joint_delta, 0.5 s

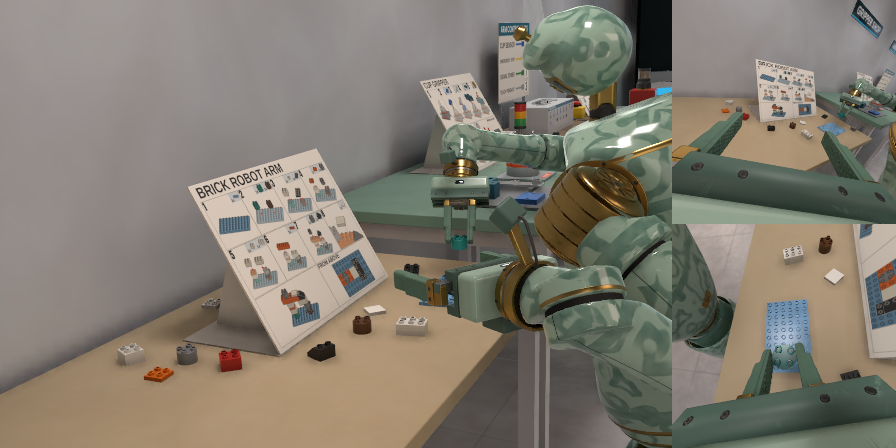R joints 91 63 -64 119 -92 94 -80, 457 -177 855, -17 58 -80, 96 27 -1, 31. L joints -34 15 93 138 -59 87 -78, 268 391 972, 83 -56 -7, -56 -83 0, 110. Torso joints 133. Base. Camera -26 1174 1230, 47 -85 -23, -88 -48 -5

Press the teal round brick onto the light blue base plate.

R448467458467475478404497 L500500499500500500500500 B500500500
